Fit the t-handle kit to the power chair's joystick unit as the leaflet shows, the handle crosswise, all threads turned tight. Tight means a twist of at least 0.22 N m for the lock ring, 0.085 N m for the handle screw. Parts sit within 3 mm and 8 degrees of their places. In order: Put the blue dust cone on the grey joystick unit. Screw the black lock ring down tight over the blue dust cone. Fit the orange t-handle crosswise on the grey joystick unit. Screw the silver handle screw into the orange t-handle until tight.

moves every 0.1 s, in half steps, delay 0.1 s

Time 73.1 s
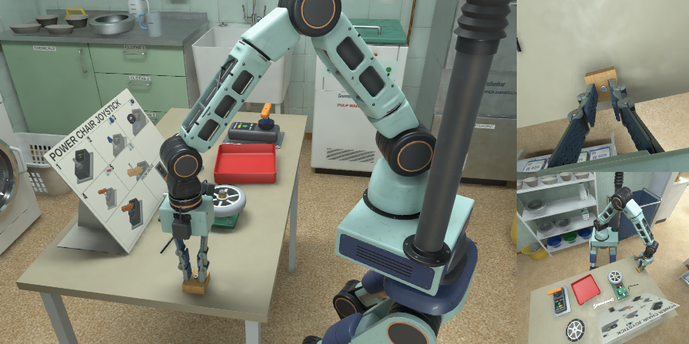C531 R470667424500600500599500486021e528537450

R500500500500500500490
R500500500500500500490
R500500500500500500490
R500500500500500500494
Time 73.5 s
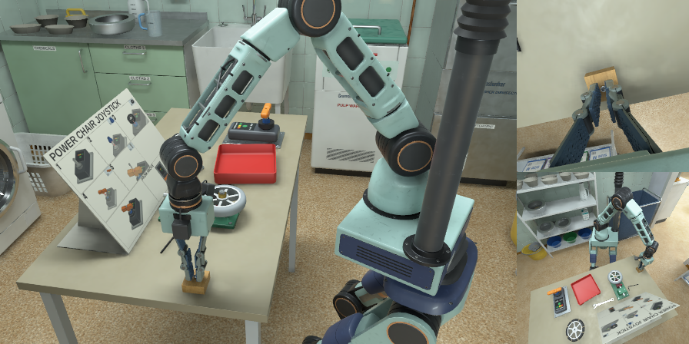C531 R470667424500600500599500486009e528537450

R500500500500500500495
hold
hold
R500488500
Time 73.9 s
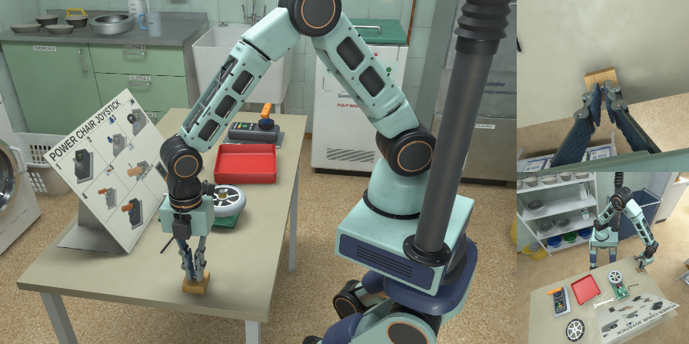C531 R470667424500600500599500486008e528537450

R500466500
R500436500
R500414500
R502402504
